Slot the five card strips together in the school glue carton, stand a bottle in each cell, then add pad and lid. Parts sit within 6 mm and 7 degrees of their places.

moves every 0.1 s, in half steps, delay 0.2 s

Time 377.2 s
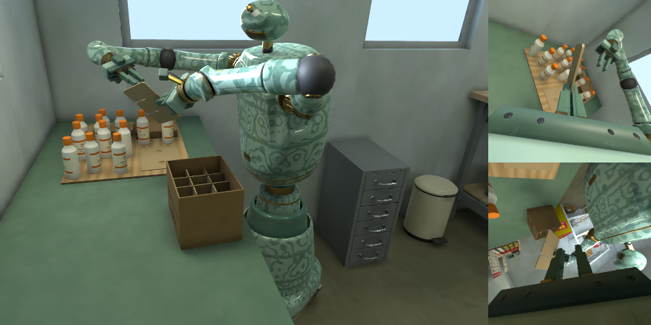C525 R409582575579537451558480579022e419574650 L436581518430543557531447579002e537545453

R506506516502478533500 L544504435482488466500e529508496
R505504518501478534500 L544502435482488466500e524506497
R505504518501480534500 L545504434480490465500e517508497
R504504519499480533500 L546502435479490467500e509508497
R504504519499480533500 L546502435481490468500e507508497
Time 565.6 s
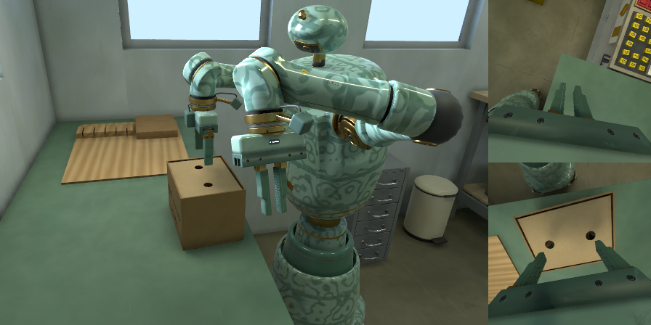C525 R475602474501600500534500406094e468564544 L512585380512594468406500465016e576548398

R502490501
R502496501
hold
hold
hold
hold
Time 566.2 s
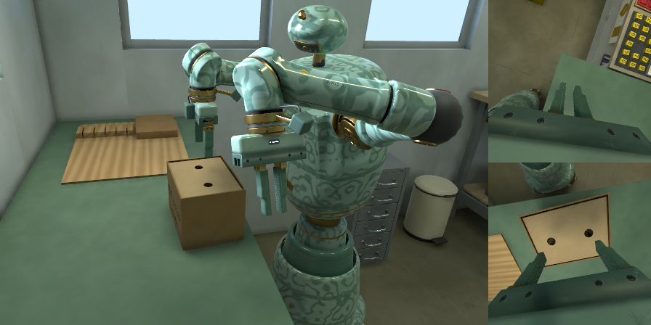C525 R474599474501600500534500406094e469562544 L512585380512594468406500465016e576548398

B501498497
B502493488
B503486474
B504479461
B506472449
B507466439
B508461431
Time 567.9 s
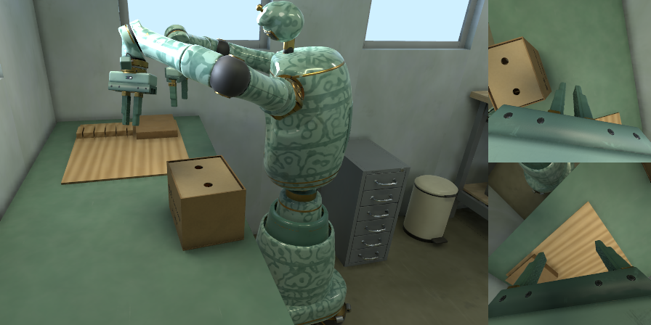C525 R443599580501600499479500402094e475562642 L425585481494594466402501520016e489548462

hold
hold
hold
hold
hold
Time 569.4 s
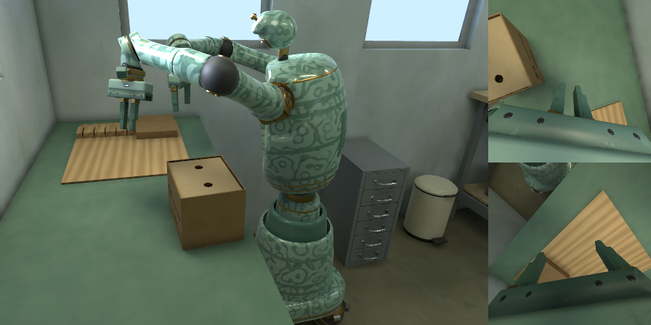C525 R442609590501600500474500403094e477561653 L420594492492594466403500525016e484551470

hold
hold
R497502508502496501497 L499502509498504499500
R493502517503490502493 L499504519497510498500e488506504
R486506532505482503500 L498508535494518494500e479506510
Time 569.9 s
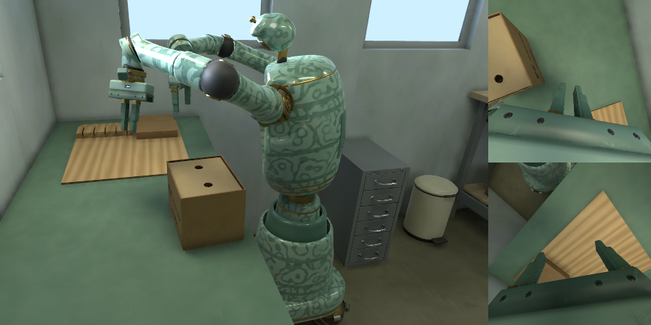C525 R443609590501600500474500403094e478559653 L420595492492594467403500525016e484553470

R480510544507474504494 L496514548493526493497e470508516
R473510554508468506500 L494516559491534492500e464508521
R469510561510466507494 L495516564490536493500e463506526
R467510563510464507500 L496516567490536491500e462496535
R469512561510464507494 L496516567490538491500
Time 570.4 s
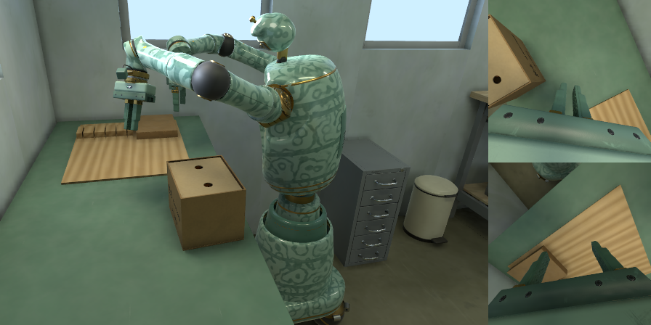C525 R438611599497600504492504400081e479558657 L419597502490592463410507542013e478554473

R469510561509464508500 L493516568490538491500
R469512561510464509494 L494518566491538492503
R469512561512464508500 L495518569491536492500
R469512561512464508494 L494516566490536491494
R469510561510464507500 L494516566490536491500
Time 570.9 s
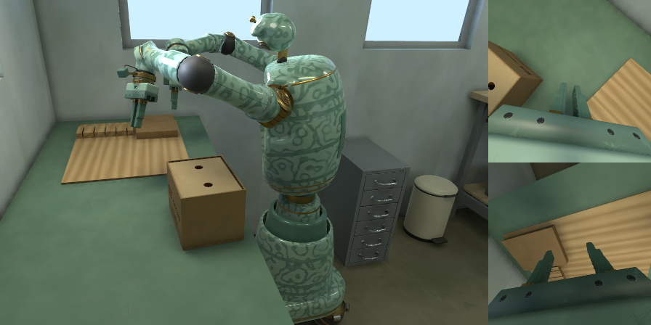C525 R430614615488599510524513404063e481558666 L417602519484589458430519568016e468552483

R469510561510464507494 L494518566490538491500
R467512560510464507500 L495518569491538492500
R468510558510464507494 L495516569491538492500e468512548
R468510558512464508500 L493516568490536491500e468514551
R470510559510464509494 L494518566488536492503e470516552
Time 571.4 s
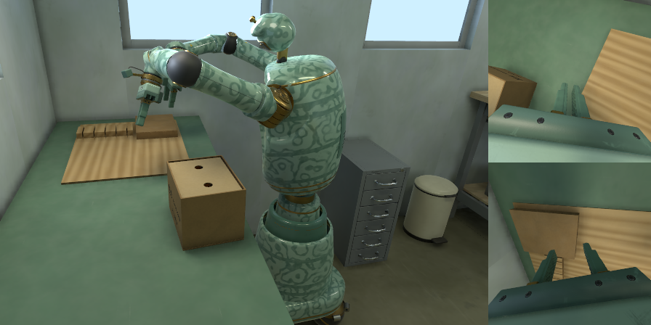C525 R421617630478597514553524419051e483559675 L415607537477587456458532585010e460552496

R469512561509464508500 L493518568488538492500
R470512559510464507494 L495516569491538492495
R469510556510464507500 L493516568491536492500
R468510558510464507494 L493518568490536491500
R468510558510466507500 L493518568490536491500
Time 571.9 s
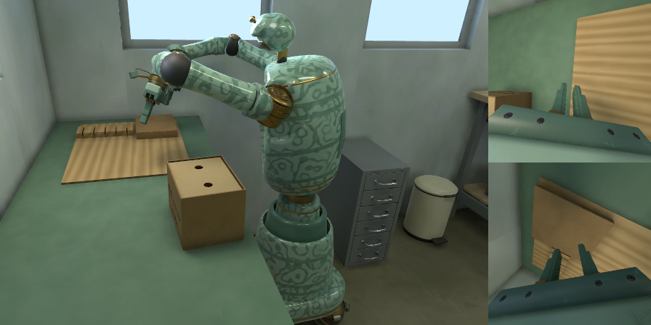C525 R412621646467594513575534443033e487562684 L414611555469584456491543590008e452556510

R469512556509464508494 L495518569490538491500e481532553
R469510556510464509500 L495518569491538492500e484532549
R469510556512464508494 L495516569490538493500e485536550
R468512558510464507500 L495518569488538492503
R469508556510464507494 L495516569490536491503
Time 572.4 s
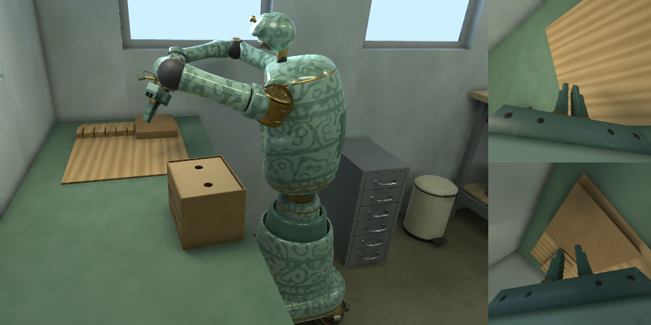C525 R403624661457590508586543473021e490567692 L412616573462583460525551582007e447563525

R472510556510464507500 L496518570490536491500
R470510555509464508500 L495518569490538493497
R470512555509466508500 L494518570490538493500
R473510551510468507491 L495518569491538492495
R478516543508472506500 L496518570490538491500
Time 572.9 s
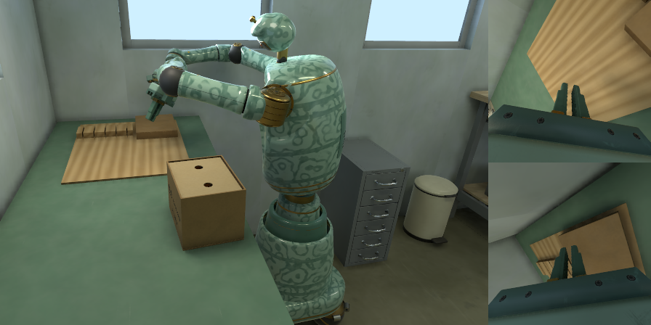C525 R395627676450587500587549506009e492573696 L410621591456583465554555563005e445572539

R484524530507480504500 L495518569488536492500
R490530518505488503500 L495518569490536493500e511544556
R496530509 L496518567491536492500e514544551
R501528503501498503500 L496520555493532493500
R501524498 L499522545493524496500
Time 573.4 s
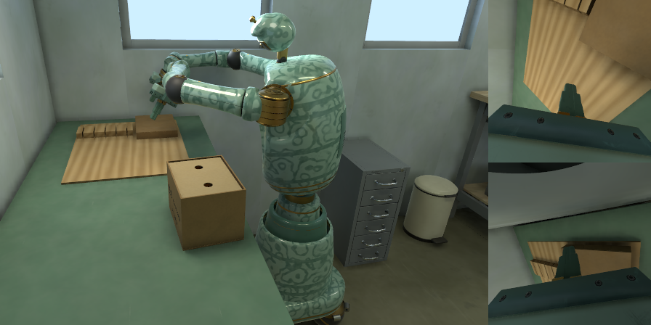C525 R390633686447585495581552528000e491580696 L408626610453583472575555536000e447582554

R501522498500500500500 L500530529497516498500
R500520500 L499534516
R500516500 L498532503502504501500
R503514499 L500526500
R503508499 L501522498
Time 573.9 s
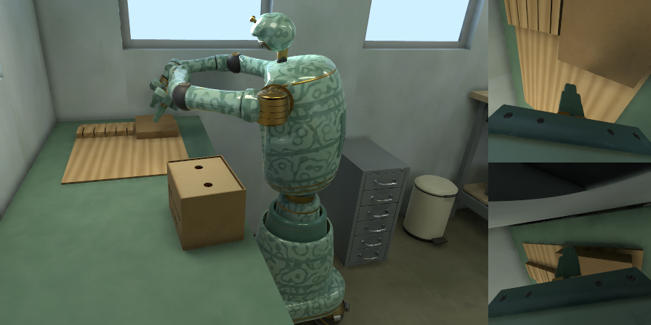C525 R389639686447584494580553528000e490584696 L408634620452585477583552518000e450590562

L503522499
R500500500 L503520499500500500500
L500514500
L500508500
L501504498
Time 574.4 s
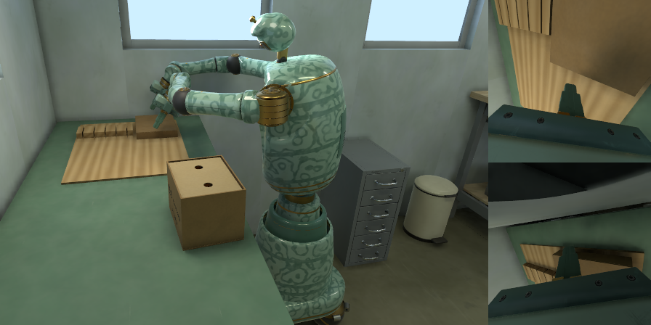C525 R389642686447584494580553528000e490585696 L408640620451584477583553518000e450594562

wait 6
R502498501
hold
hold
hold
R509504494 L503508502
R514512490500498500500 L507518504502498501500
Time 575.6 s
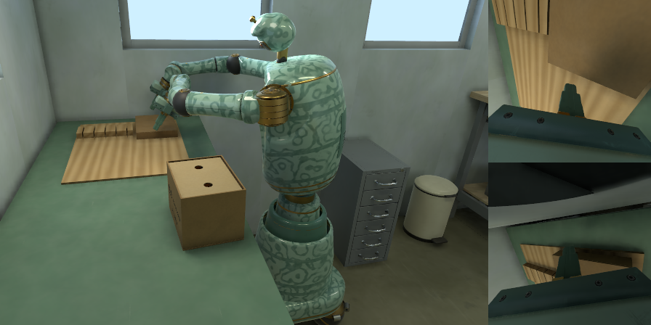C525 R389642686447584494580553528000e490585696 L408642620451584477583553518000e450594562

R512524489 L506528506
R507530490 L501530506
R505526489498500499500 L499526509
R507518486 L498514513
R506506484 L498504513
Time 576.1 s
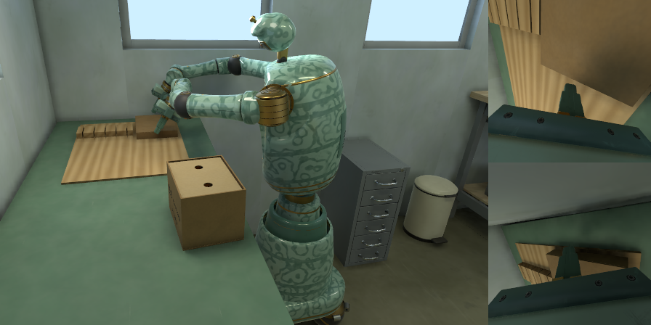C525 R391646685447584494580553529000e491587698 L408647621451584477583553519000e451597563

R505500489 L498500511
R502498489 L499498509
R503498488 L499498509
R503498485 L500498510
R502498482 L500498510
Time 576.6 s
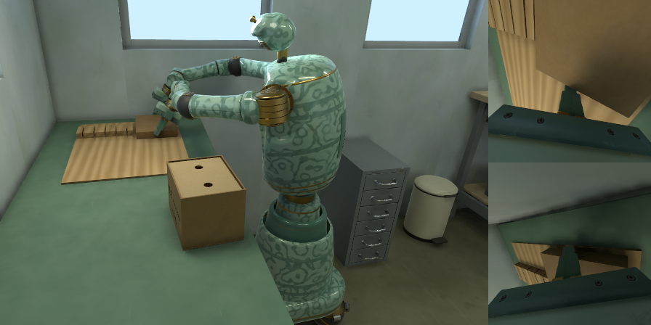C525 R392649683447585494580552528000e492588698 L407649624451584477583553519000e453598567

L500498510
hold
hold
R502496482 L502496508
R503492481 L501492506
R506486477 L502484504503502502500
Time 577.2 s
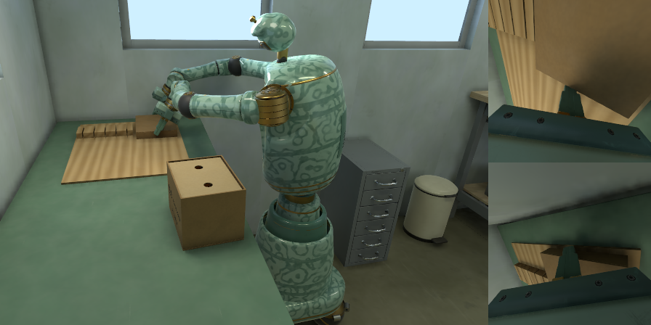C525 R392649682447584495580552528000e492587698 L407649624452584476583553519000e454598568

R510480475497500501500 L503476499
R510474471 L503470495502504501500
R511468469496500499500 L504464493
R514462466497500498500 L504458491502506501500
R516458462497502498500 L506456487
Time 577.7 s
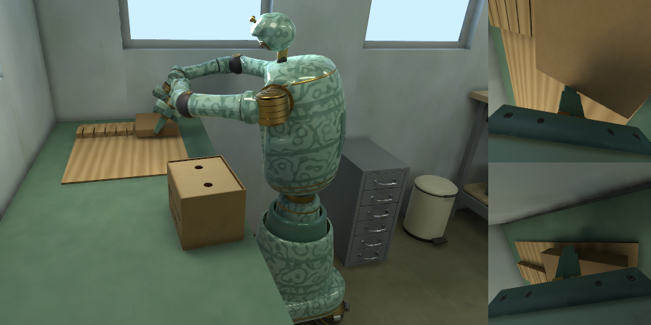C525 R394644681446584496580553528000e493584699 L407645622451584477583553517000e451596564

R518454459496502499500 L508452484504506501500
R520450456496502499500 L509448480503506499500
R524448451496502499500 L510446475503508499500
R524448446497504498500 L510446471503508499500
R528448441497506498500 L511446466503510499500
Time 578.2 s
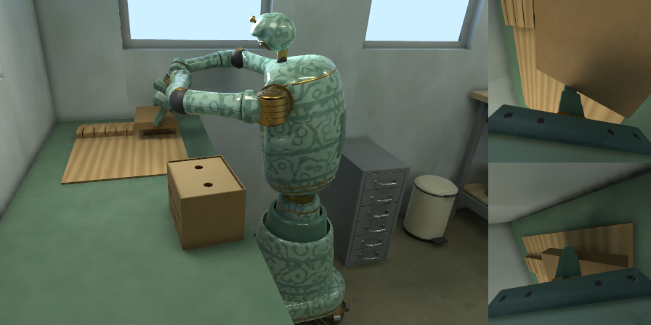C525 R397634676446584498581553524000e494578700 L408635616450584479583554514000e448591557

R530448438496506499500 L511446462503510499500
R532450435496506499500 L512448460503510499500
R534452431496506499500 L513450456503512499500
R538454426496508499500 L514454451503512499500
R540456423496508499500 L515458450501514498500
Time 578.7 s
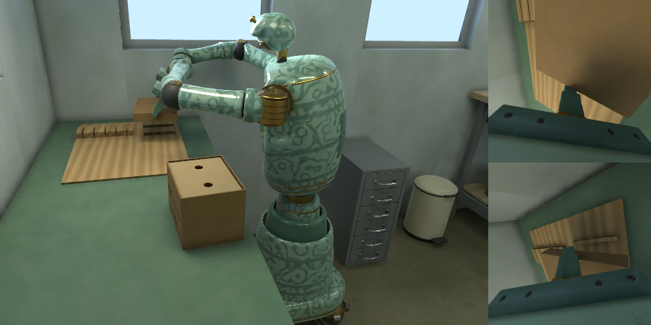C525 R404620664446584503583553517000e496566699 L411621604448584483584554507000e444581539

R539462420497508498500 L516460448501514498500
R540466419496508499500 L517464446503514499500
R542468417496510499500 L516468444503514499500
R543470415496510499500 L516472444503514499500e508502431
R543476415496510499500 L517476446503514499500e510510435
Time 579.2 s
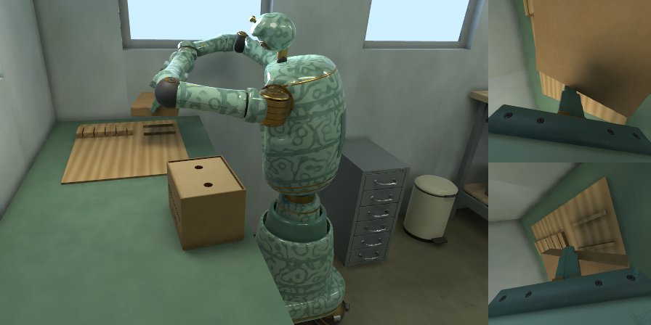C525 R412612650446584509584553509000e495559694 L413612590447584488584553499000e444577524

R542482417496508499500 L517480446501514498500
R540484419496508499500 L516484451501514498500
R539486420496508499500 L518486452503514499500
R536488425496508499500 L517490456503514499500
R533492430496506499500 L517492461503514499500
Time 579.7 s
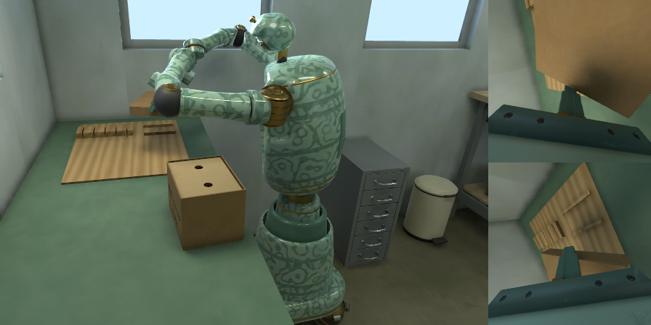C525 R422606633448584515585553499000e492551684 L416606573446584494584553489000e447578506

R529494435496504499500 L516496470502512497500
R526494440497504501500 L515498474502510497500
R520494449496504502500 L513498480503508499500
R517496456 L513498487503508499500
R512496465494500501500 L512498496
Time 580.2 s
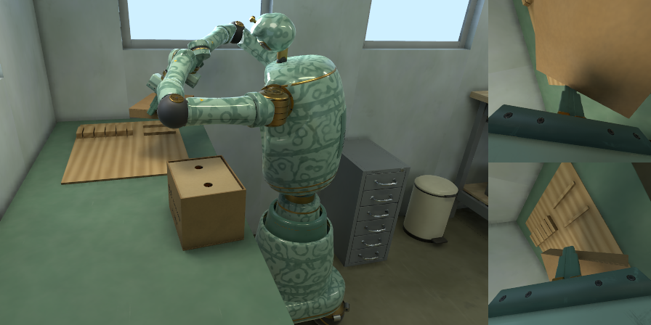C525 R430605619450584520585552491000e489546672 L419605560446584499582553481000e454581490

R509496472 L511498502
R503496478 L507500507504504498500
hold
hold
hold
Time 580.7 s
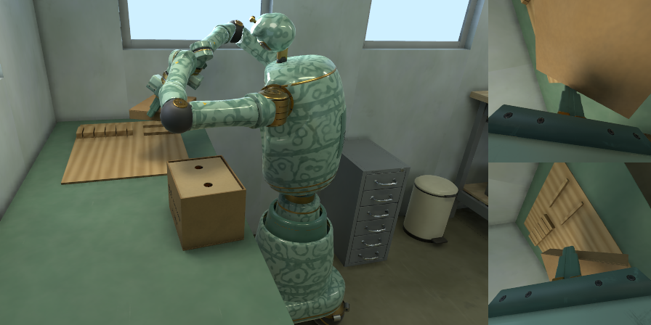C525 R433605615451585521584552488000e488546670 L419605556446584501582553479000e456582487

hold
B498504506
B493510516
L509498508 B488517529
B483524540
B479530550
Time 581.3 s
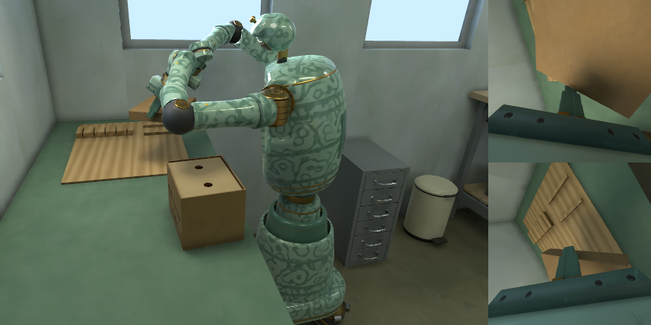C525 R432605612450585519585552489000e487546666 L420605552446584499582553480000e458582483

B476534557
R504496483 B473538563
B471540566
B470541568
B471539565
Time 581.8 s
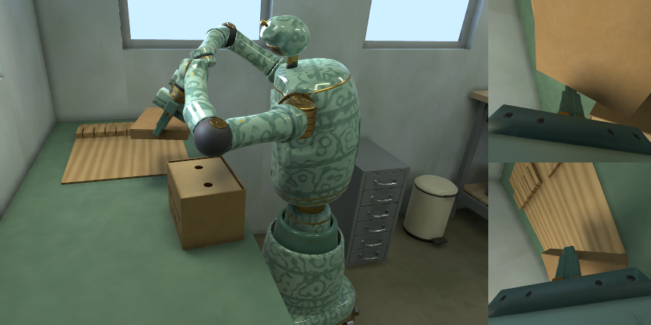C525 R437605569448585510585552505000e481546633 L436605508447584490585553496000e486582448

B473537561
B477532555
B481528547
B485522536
B490515524
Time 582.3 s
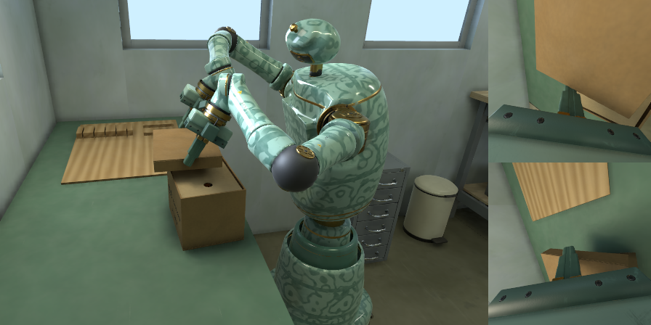C525 R454605519447585498582552525000e482546592 L467605459450584478583553515000e529582413

B495507512
hold
hold
hold
hold
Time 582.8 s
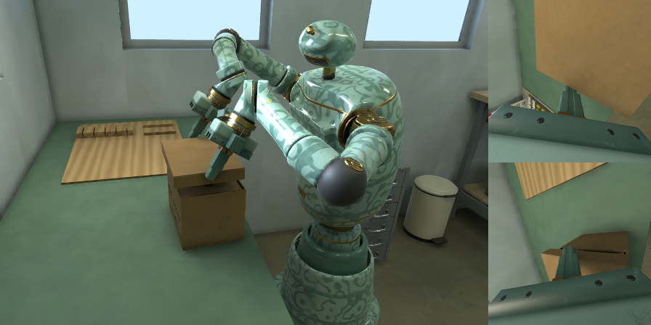C525 R462605504447585494580552531000e484546578 L479605445452584474582553522000e545582403

hold
hold
hold
hold
hold
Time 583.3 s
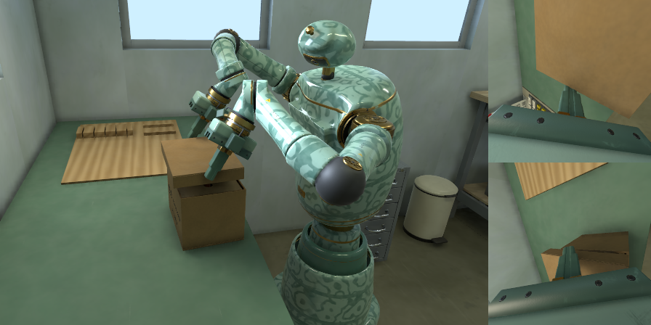C525 R462605504447585494580552531000e484546578 L479605445452584474582553522000e545582403

R508496481500494500500 L502506511507502500500
R510496475504494498500 L506512506510500500500
R511498469507494497500 L509518501513498499500
R511498469507494497500 L510520500514500500500
R511504473504494498500 L508522506512500501500
R509512480500494500500 L505522511507502500500
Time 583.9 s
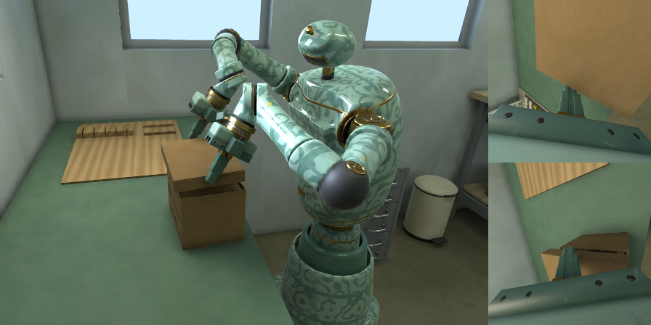C525 R462605502448585497580550534000e485545575 L480607444453585477582552525000e547584402

R509516487 L502518516
R508514491 L501514520504502501500
R509506494 L503506521
R511502495 L503502524
R511502495494496501500 L503500524501502503500
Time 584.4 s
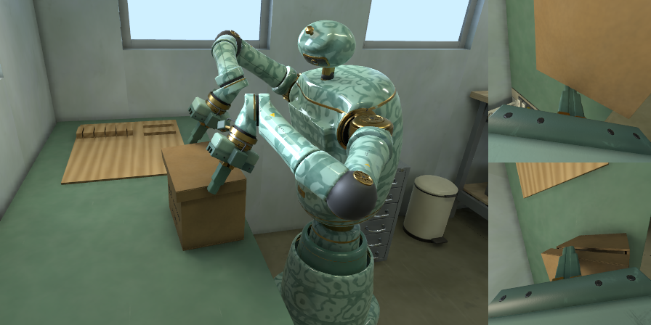C525 R462608500448585499579549537000e485546571 L481613443454586480582551528000e550588400

R512508493493496503500 L503500521499502504500
R510510492491496503500 L503502521499504504500
R508508491491496503500 L503504521498504506500
R508508491491496503500
R508508491493496503500 L503506521501502503500
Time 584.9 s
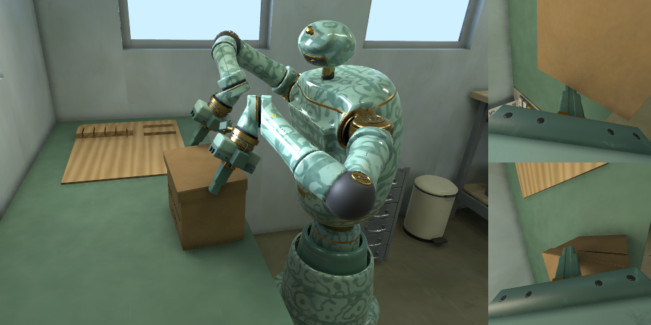C525 R463610502446584497578551536000e484547573 L482613444452585477580553527000e550588401

R506506492 L502504518
R504500493 L502502516
R502500497496498499500 L501502513503504499500
R500500500
R499500504 L500500510
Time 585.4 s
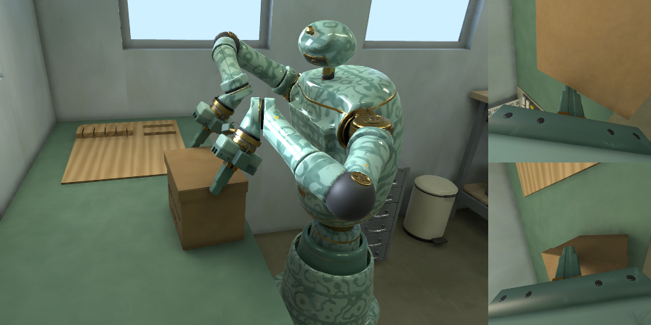C525 R464612502444583494576554535000e483548575 L482614444449583475579556525000e550589401

R498498506 L503500507
R497496508
R499498509 L504498501
R499500509 L504498493
R500498507 L506498487
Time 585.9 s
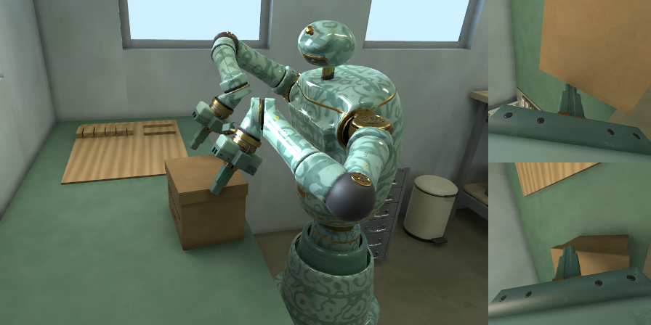C525 R463612503444583493576555535000e483548577 L482614445449583477579555525000e550589401

R498492506498500499500 L507490483
R498484506497500498500 L507482486497500501500
R501476498494500498500 L503470492494500498500
R506476487494500498500 L502466501494500498500
R511484473 L497472512497500498500
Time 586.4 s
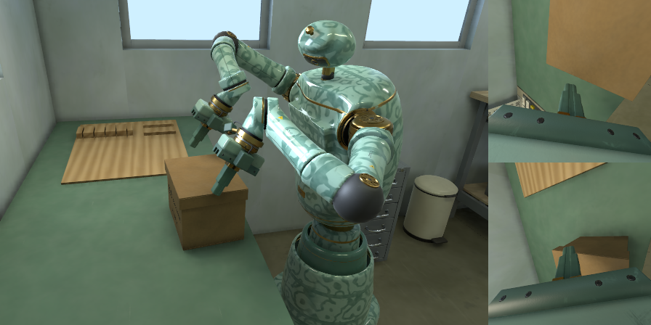C525 R463610505445583491577554534000e483547580 L484612441449583476579556524000e552587399

R513494463 L490484525498500499500
R511498466 L488494533
R508500477 L487498537
R507500490 L492498530
L494498523
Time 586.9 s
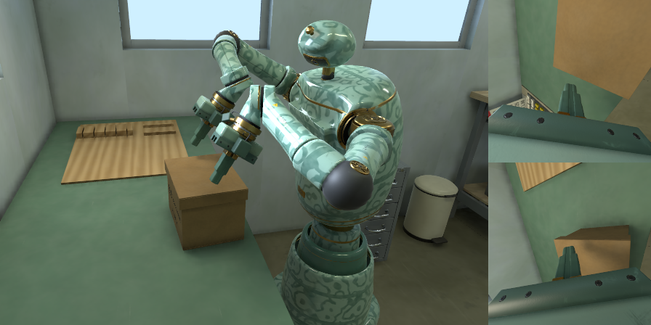C525 R465607498446583490577554533000e484547574 L482607446450583474580555523000e547583402

R501498498
hold
L500500500
hold
hold
